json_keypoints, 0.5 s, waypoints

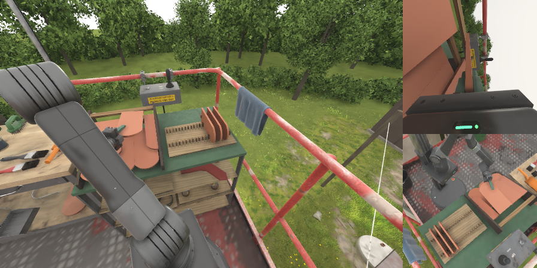R 647 41 204, 82 -56 -11, 7 -9 99, 12. Base. Camera -93 -39 693, 67 -36 -65, -47 -88 0
{"arm": {"points": [548.1, 108.3, 216.9, 645.6, 42.7, 188.0, 647.9, 39.8, 219.7]}, "base": [0.0, 0.0, 0.000]}

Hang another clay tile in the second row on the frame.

{"arm": {"points": [549.7, 119.2, 206.4, 648.4, 52.7, 188.0, 649.8, 52.4, 207.9]}, "base": [0.1, -0.1, 0.000]}
